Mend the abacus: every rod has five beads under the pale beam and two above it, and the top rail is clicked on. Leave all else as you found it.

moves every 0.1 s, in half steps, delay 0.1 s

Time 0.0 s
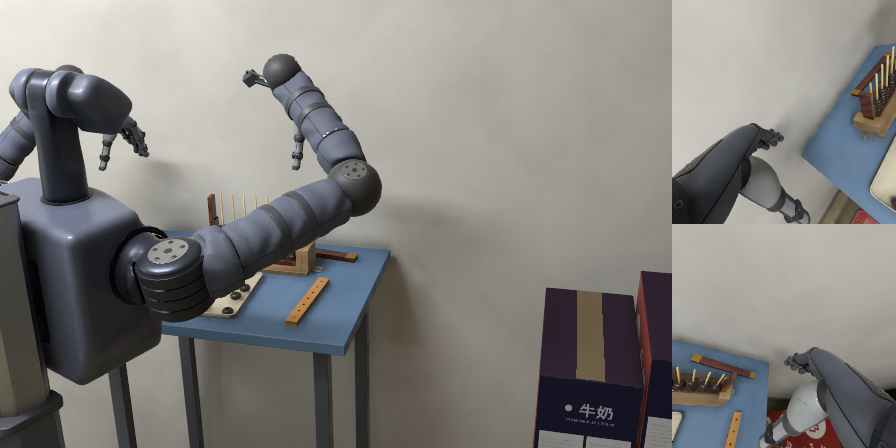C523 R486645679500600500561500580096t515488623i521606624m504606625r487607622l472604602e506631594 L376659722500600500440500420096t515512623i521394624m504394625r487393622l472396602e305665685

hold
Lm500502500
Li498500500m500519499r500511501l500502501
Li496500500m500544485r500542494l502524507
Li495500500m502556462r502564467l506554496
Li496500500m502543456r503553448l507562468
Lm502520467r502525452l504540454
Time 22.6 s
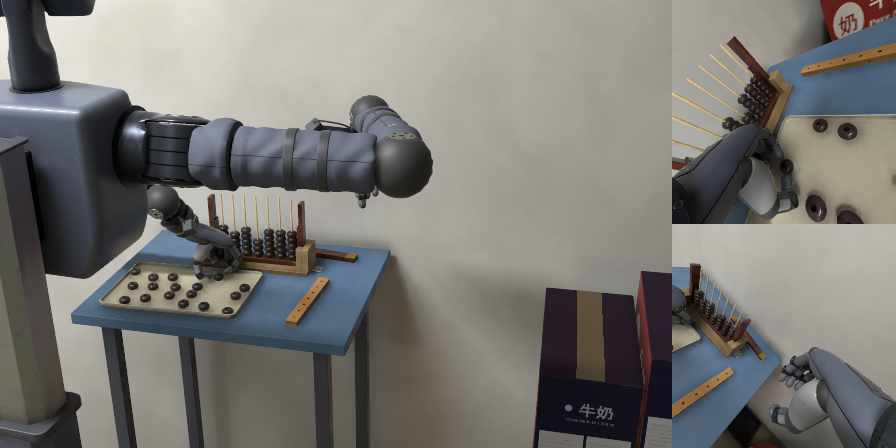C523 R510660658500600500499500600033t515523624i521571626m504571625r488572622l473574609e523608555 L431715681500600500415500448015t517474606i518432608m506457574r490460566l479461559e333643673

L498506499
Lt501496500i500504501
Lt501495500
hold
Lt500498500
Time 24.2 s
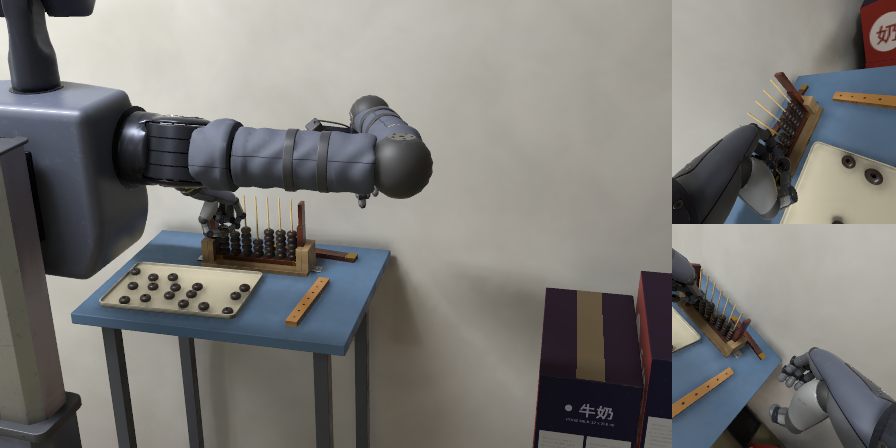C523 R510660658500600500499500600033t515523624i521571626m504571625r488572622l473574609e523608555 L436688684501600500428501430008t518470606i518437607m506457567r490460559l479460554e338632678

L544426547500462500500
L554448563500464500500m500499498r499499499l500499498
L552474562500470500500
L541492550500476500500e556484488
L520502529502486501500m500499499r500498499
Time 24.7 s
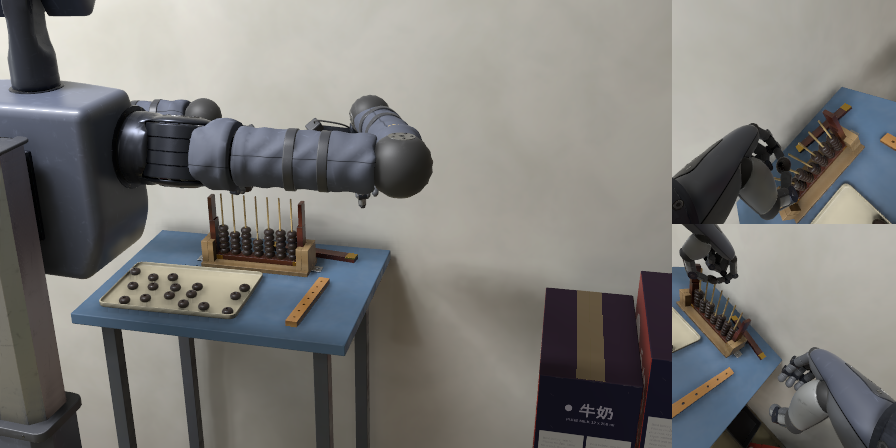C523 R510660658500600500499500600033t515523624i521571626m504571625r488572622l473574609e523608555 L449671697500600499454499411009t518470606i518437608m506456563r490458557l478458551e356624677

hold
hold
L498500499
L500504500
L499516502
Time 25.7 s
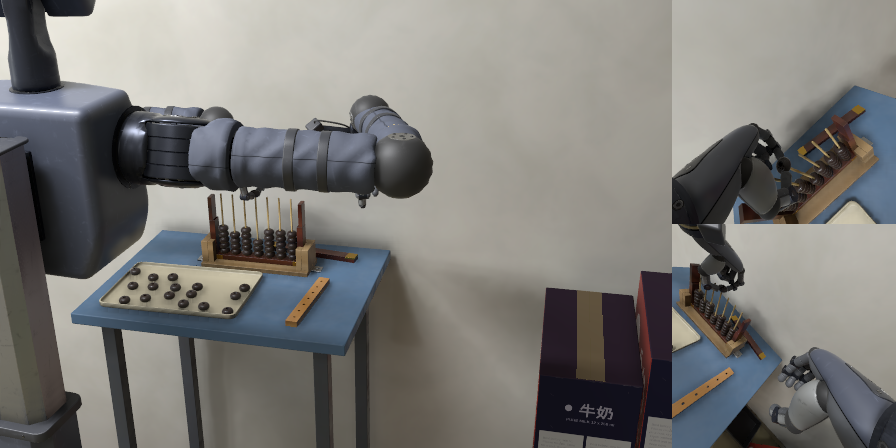C523 R510659658500600500499500600033t515523624i521571626m504571625r488572622l473574609e523608555 L451677701500600500460500408009t518470606i518437608m506455563r490457556l478458551e359626676

L500514500t500503500i500498500
L500502500t500504501i500497500
L498470499
L491442495t500502500
L462452474500498500500t499501499m500501505r500502504l500501504e463474518
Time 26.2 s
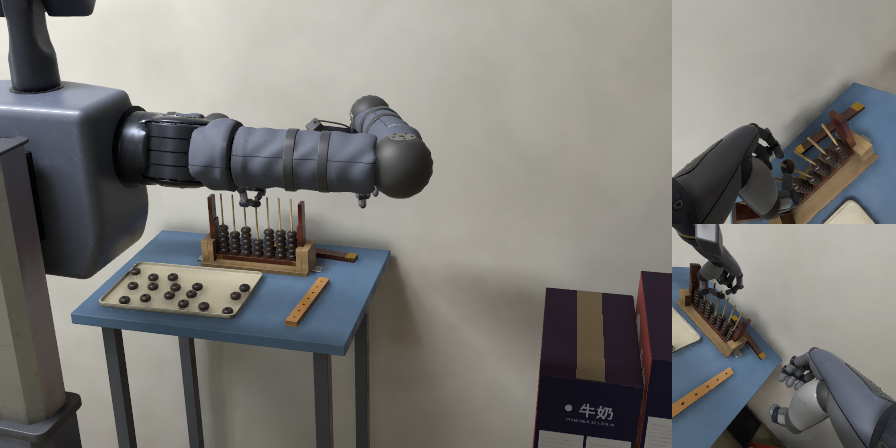C523 R510660658500600500499500600033t515523624i521571626m504571625r488572622l473574609e523608555 L451678701500600500460500408015t518474607i518433608m506455563r490457556l478458551e359627676

L433480454m500502507r500501503l500501503
L415514449500496500500t499500500m500501508r500502507l501502506
L412540454i500499500m500500506r500501504l500501503
L418562462498496499500m500500505r500500504l500500503
L426576469497494501500r500500502l500500502
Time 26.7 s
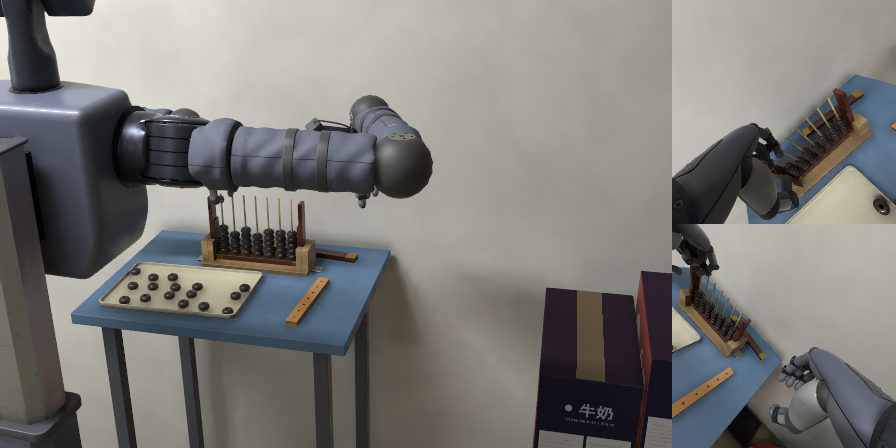C523 R510659658500600500499500600033t515523624i521571626m504571625r488572622l473574609e523608555 L434676691500600501462501408015t517474606i517432608m506456571r490459562l478460556e344627679

L433582473r500500502e443538489
L434582477500496500500r500500502e441534486
L431582479500496500500r500500502l501500501e443536482
L434580477500496500500r500501501e446536479
L445566481500496500500r500501501
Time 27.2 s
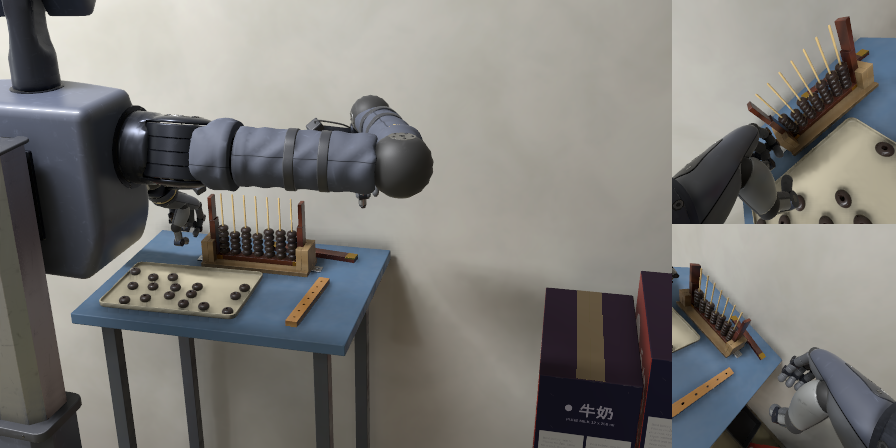C523 R510660658500600500499500600033t515523624i521571626m504571625r488572622l473574609e523608555 L413699683500600500466500406015t517474607i517432608m506457574r490459565l479460558e324640674

L458550487l500501501
L477528493
hold
hold
hold
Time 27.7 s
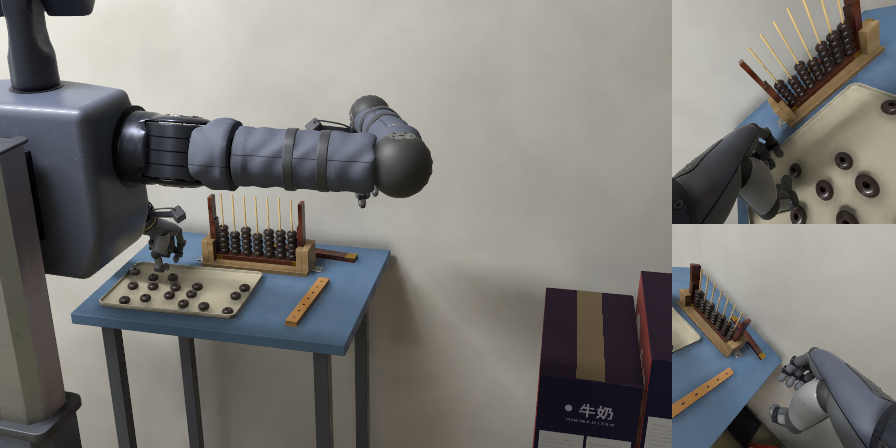C523 R510660658500600500499500600033t515523624i521571626m504571625r488572622l473574609e523608555 L406708681500600500467500405015t517474607i517432608m506457574r490460566l478461559e319643672

hold
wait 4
L501526498
L501550498
L499548497
L500530500e508508496
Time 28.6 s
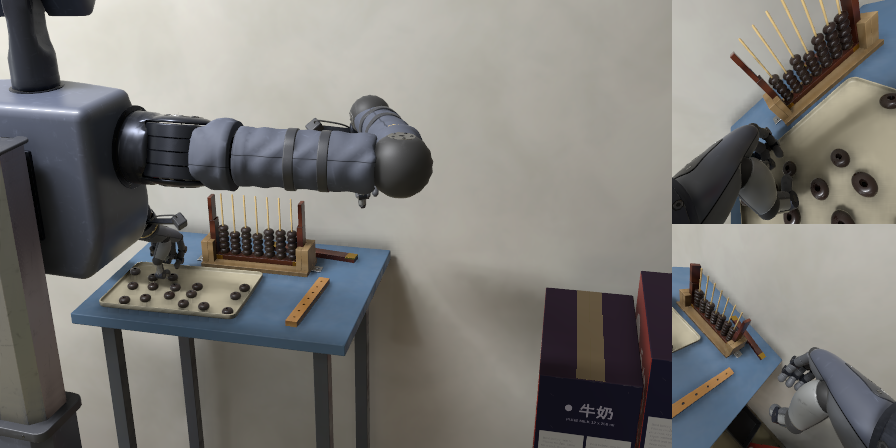C523 R510660658500600500499500600033t515523624i521571626m504571625r488572622l473574609e523608555 L406715681500600500467500405015t517474607i517432608m506457574r490460566l478461560e320647670

L500516500
L501506498
Lt501495500i500504501
hold
hold
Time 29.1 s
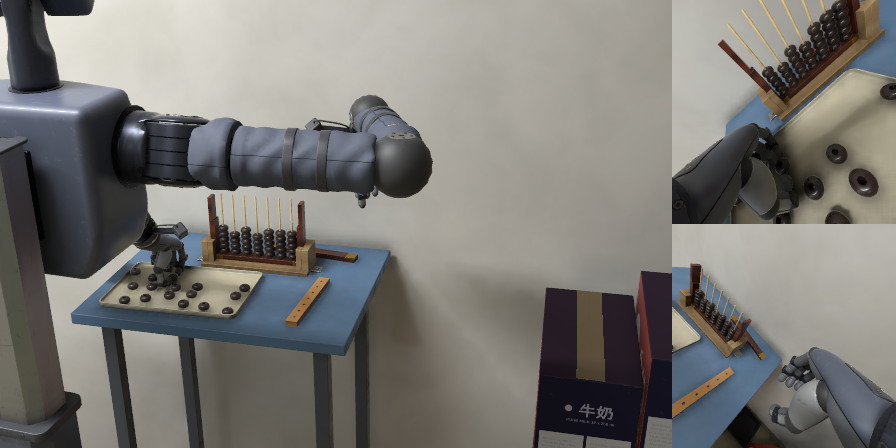C523 R510659658500600500499500600033t515523624i521571626m504571625r488572622l473574609e523608555 L406717681501600501468501405015t517474606i517432607m506457574r490460566l478461560e321647670

Lt500499500
Lt500500499i500502499
Lt500497498i501505498m500500497r500500497l501499498
L499506497497500501500t500494497i501507497
L499504497m500500497r500500497l501499497
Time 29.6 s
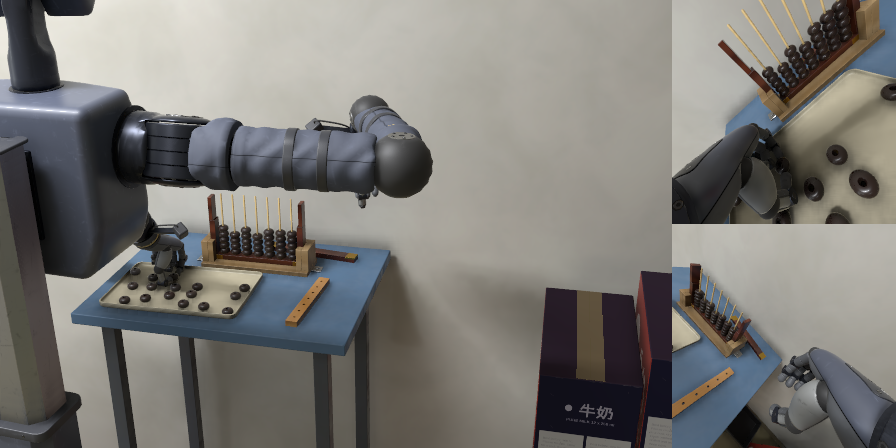C523 R510660658500600500499500600033t515523624i521571626m504571625r488572622l473574609e523608555 L406717681501600501468501405010t517471605i518435607m506457573r490460565l479461559e321647670

L501486498499500502500t501494499i501507499m500500497r500500497l501500497
L503454499m500500497r500500497
L519426508t501494498i501507498m500500497r500500497l500500498
L541416515500502500500t501492497i502508497m500500497r500500497l500500498e532462525
L559414518i501508497m500500497l500500498e550458528
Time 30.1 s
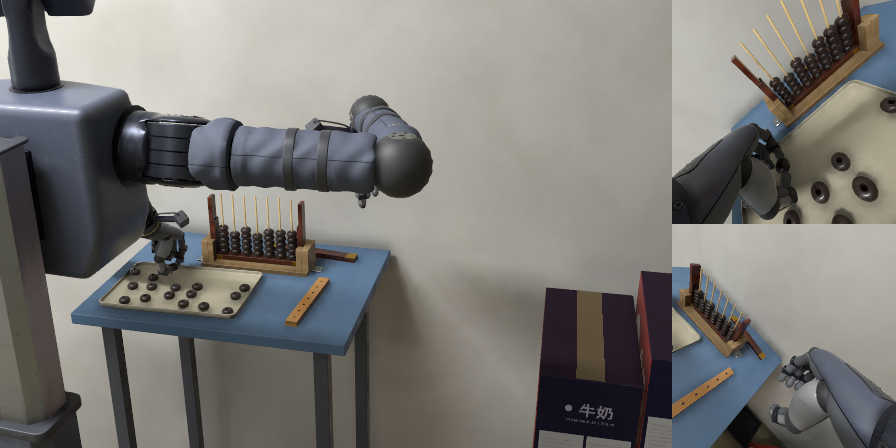C523 R510659658500600500499500600033t515523624i521571626m504571625r488572622l473574609e523608555 L408709681500600500468500405009t518470606i518436607m506457568r490460561l479460555e321644672

L564416522500504500500m500500497r500499497l500499498
L566416523t501494498i501507497m500500497l500499498
L566416523500504500500t500497499i501505498m500499498
L568420525500504500500i501504498r499498499l500499499e563456513
L573426529500504500500m500499500r499498500l500499500e566452510
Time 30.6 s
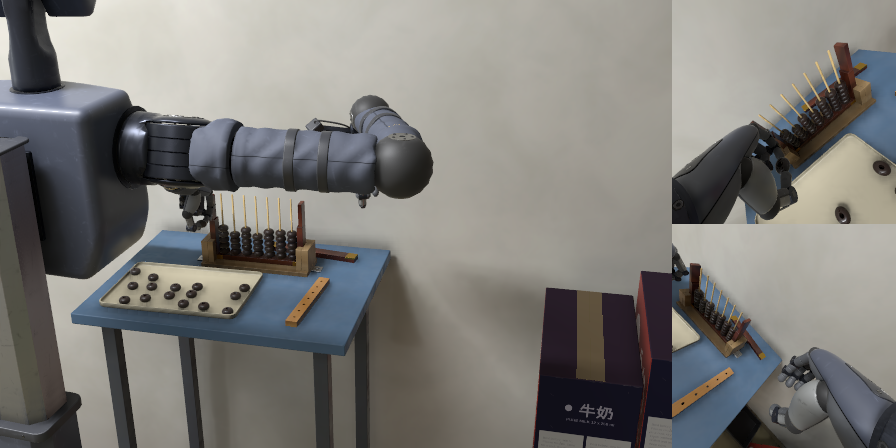C523 R510660658500600500499500600033t515523624i521571626m504571625r488572622l473574609e523608555 L425686687500600500465500406009t518470606i518436608m506456564r490459557l479459552e336633678

L579440535500504500500m500500501
L584458545500504500500
L579474548501504498500
L565488541501504498500t500496499i501506498
L540498527t500495498m500499499r500500499
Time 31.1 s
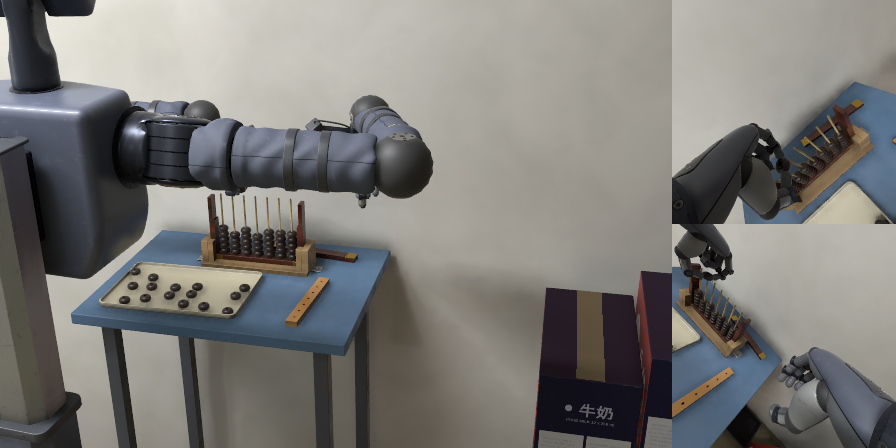C523 R510660658500600500499500600033t515523624i521571626m504571625r488572622l473574609e523608555 L446671697500600499461499408010t518470606i518436608m506456564r490457557l478458552e355624678

L515502513t500494498i501507497l500500499
Lt501495498r500499499
Lt500497499i500504498
L498500499l501500501
Lm500501501r500501501
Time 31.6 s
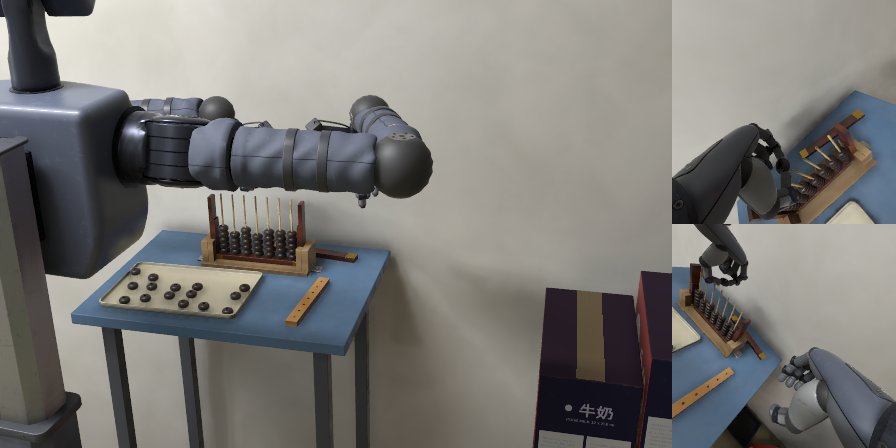C523 R510659658500600500499500600033t515523624i521571626m504571625r488572622l473574609e523608555 L451671701500600500460500408010t518470606i518436608m506455563r490457556l478458551e360624676

L500502500
L497514501
L497528501
L497532501
L500528500t500498499i500503499
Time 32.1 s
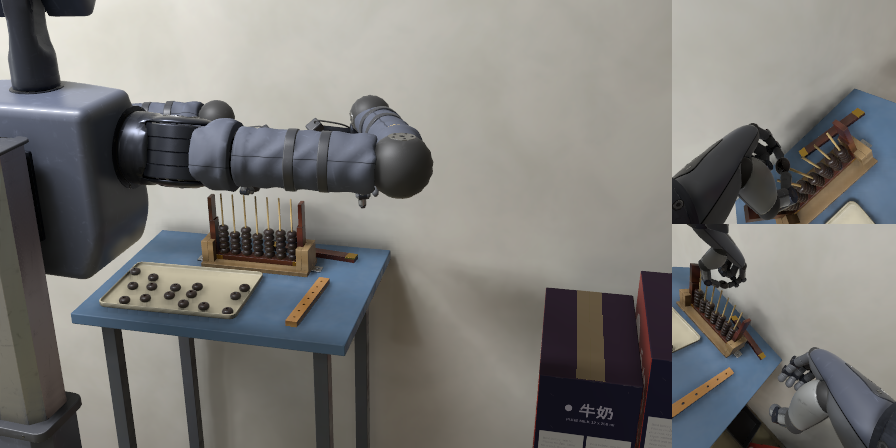C523 R510660658500600500499500600033t515523624i521571626m504571625r488572622l473574609e523608555 L451675701500600500460500408010t517470606i518436608m506456564r490458557l479458552e360626676

L500524500t500499500i500501500
L500524500t500501500i500499500e501504498
L498516499t500502500i500498500
L498500499t500504501i500497500
L498468499t500503500
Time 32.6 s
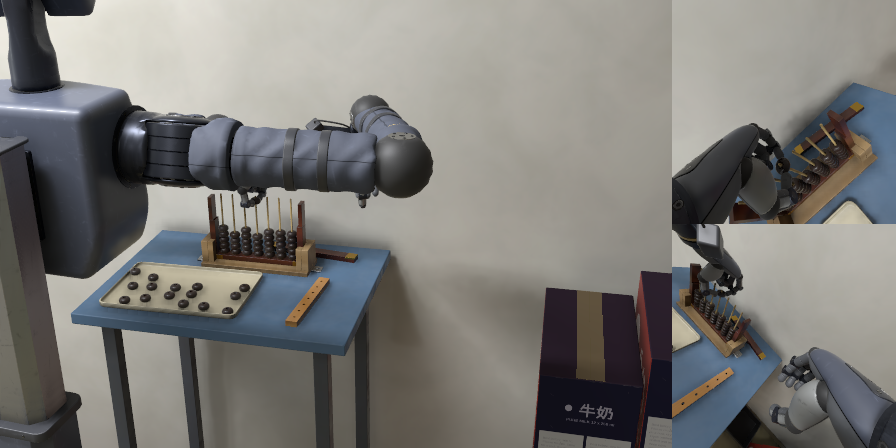C523 R510659658500600500499500600033t515523624i521571626m504571625r488572622l473574609e523608555 L451681701500600500460500408012t517472607i517434608m506456564r490458557l479458552e360627675

L494440494500502500500m500500501r500500501l500500501
L469452465500508500500m500501505r500501504l500501502
L442484438500516500500m500500506l501503503
L427520431500520500500m500500506r500500504l501502504e422516514
L423546437499520502500m500500505r500499503l500501502e422522507
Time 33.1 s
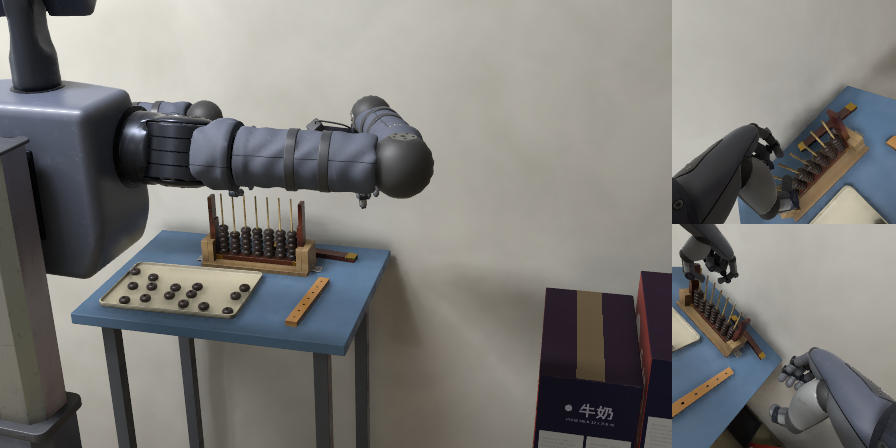C523 R510660658500600500499500600033t515523624i521571626m504571625r488572622l473574609e523608555 L445672694500600500455500411015t517475607i517432608m506457568r490459560l478460554e352625678

L427566444499522502500m500500504r500500503l500500502e423534499
L434576450498522499500l500500502e425538493
L434580455498522499500e426538488
L434578455499522502500r500500502l500500502e429534484
L434578455499522502500r500501501e433532481
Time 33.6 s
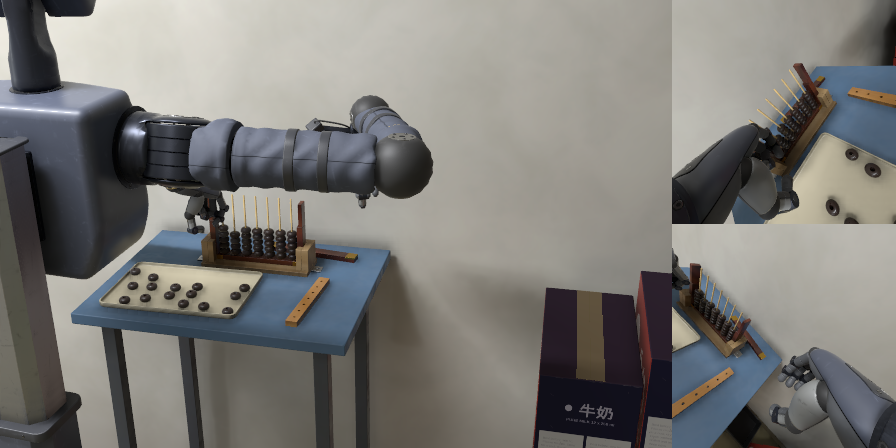C523 R510660658500600500499500600033t515523624i521571626m504571625r488572622l473574609e523608555 L424691678500600500436500423016t517475607i517432608m506456574r490459564l479461558e328635677

L436576457498520499500r500501501e433528479
L446564465498516499500r500501501e443522480
L460548473500514500500e461514484
L478526485
hold
